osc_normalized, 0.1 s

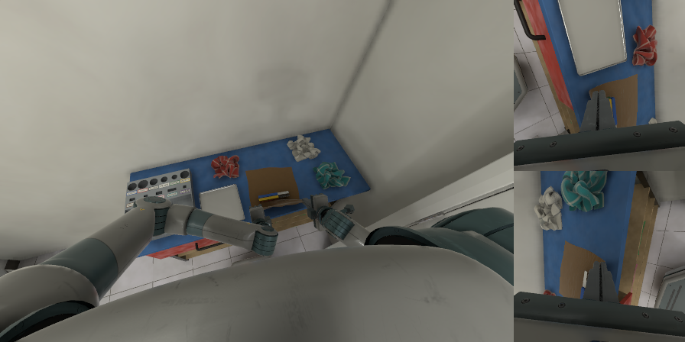R 381 -295 846, 63 0 -78, -78 0 -63, 2. L 385 -59 845, 63 1 -78, 78 0 63, 2. Base. Head -12 58. Camera 120 -17 1610, 52 -11 -85, -21 -98 0

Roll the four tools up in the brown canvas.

[0.029, -0.002, 0.012, 0.000, 0.086, 0.002, 1.00, 0.031, -0.001, 0.020, 0.000, 0.082, 0.002, 1.00, 0.000, 0.000, 0.000, 0.000, 0.000]
